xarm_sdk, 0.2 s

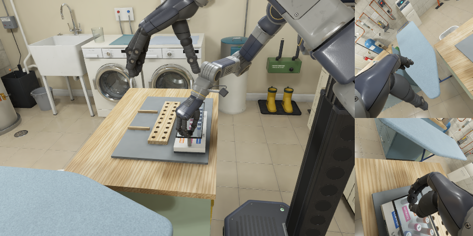R 414 46 108, 0 0 -100, 71 70 0, 19, tips 9 30 124, 24 62 125, 7 64 125, -10 43 56, -22 41 51. L 419 363 471, 0 0 -100, -100 0 0, 96, tips 15 12 123, 21 -106 124, 4 -106 125, -13 -107 122, -28 -104 102. Base. Camera 321 816 627, 15 -85 -50, -99 -15 -5
right.set_servo_cartesian([413.9, 46.2, 108.3, 179.8, -0.1, 134.7])
right.set_gripper_position(164)
right.move_thumb(8.7, 29.5, 123.6)
right.move_index(24.2, 61.9, 124.8)
right.move_middle(6.5, 64.3, 125.4)
right.move_ring(-10.2, 43.1, 55.6)
right.move_little(-21.9, 41.5, 50.6)
left.set_servo_cartesian([419.3, 362.7, 471.2, 179.8, -0.2, -90.0])
left.set_gripper_position(850)
left.move_thumb(15.1, 12.0, 123.1)
left.move_index(21.1, -105.7, 124.2)
left.move_middle(4.0, -106.2, 125.3)
left.move_ring(-12.5, -106.9, 121.5)
left.move_little(-28.1, -104.4, 102.2)
base.move(0.0, 0.0, 0.0)

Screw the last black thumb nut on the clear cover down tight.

right.set_servo_cartesian([415.5, 44.8, 108.8, 179.9, -0.2, 124.4])
right.set_gripper_position(30)
right.move_thumb(20.8, 60.4, 110.7)
right.move_index(21.4, 49.2, 120.1)
right.move_middle(5.5, 46.9, 117.8)
right.move_ring(-10.3, 43.5, 55.3)
right.move_little(-21.6, 41.5, 50.6)
left.set_servo_cartesian([419.7, 362.1, 471.2, 179.9, -0.1, -90.0])
base.move(0.1, 0.0, 0.0)
